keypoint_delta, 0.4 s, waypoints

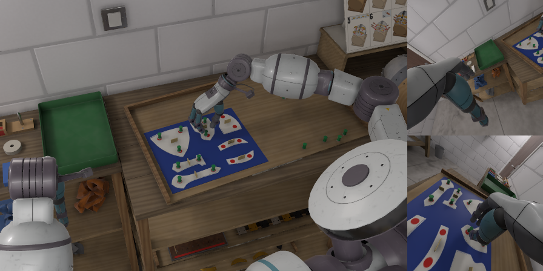R 26 1158 1154, -3 100 0, -95 -3 -32, 22, tips 21 37 153, 34 79 155, 9 79 155. L -350 911 652, 0 100 0, 45 0 -89, 119, tips 21 14 152, 30 -130 154, 6 -130 154. Base. Camera 1221, 1 72 69, 100 -1 0

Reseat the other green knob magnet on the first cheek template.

R500511500493499498506499503t500504500i500495500m500495500 L500500500 B500500500
